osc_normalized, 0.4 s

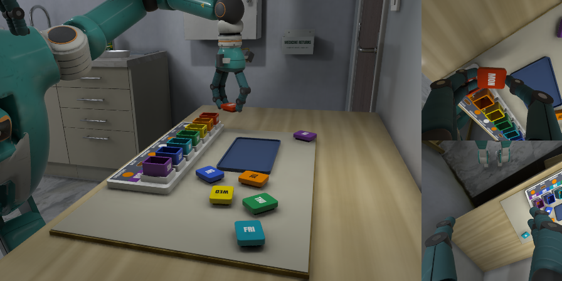R 371 -36 307, 0 0 -100, 0 100 0, 126, tips 0 -75 146, 12 74 147, -12 74 147. L 337 541 90, 1 0 -100, 99 -14 1, 43, tips 0 30 145, 12 -30 147, -12 -30 146. Base. Camera 923 -162 310, -65 69 -33, 73 68 -3

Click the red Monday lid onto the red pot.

[0.000, 0.000, 0.000, 0.000, 0.000, 0.000, -1.00, 0.000, 0.000, 0.000, 0.000, 0.000, 0.000, 0.000, 0.000, 0.000, -0.254, -0.145, -0.002, -0.008, 0.012, 0.750, 0.55, 0.000, 0.000, 0.000, 0.000, 0.000, 0.000, 0.000, 0.000, 0.000, 0.000, 0.000, 0.000]
